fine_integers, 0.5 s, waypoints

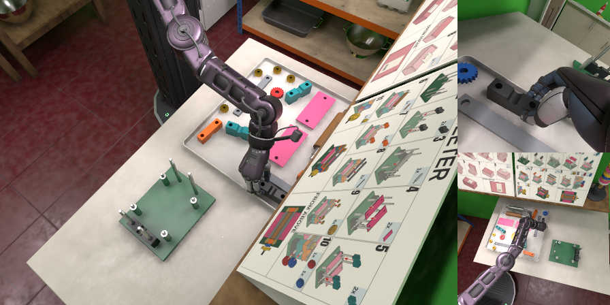R 655 -427 38, 28 1 -96, 5 -100 0, 21, tips 13 22 105, 20 57 105, 5 56 106, -9 34 55, -18 32 50. Base. Camera 806 -712 802, -32 35 -88, 79 61 -4
65479,-42710,3779,-31030,-768,-4417,2143,1284,2227,10485,1962,5677,10548,492,5584,10593,-861,3370,5528,-1804,3248,4964,0,0,0

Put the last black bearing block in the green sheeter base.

65490,-42711,3780,-31031,-778,-4477,291,1428,3780,10051,1890,4862,10391,496,4737,10299,-861,3370,5328,-1754,3298,4814,-36,-24,0
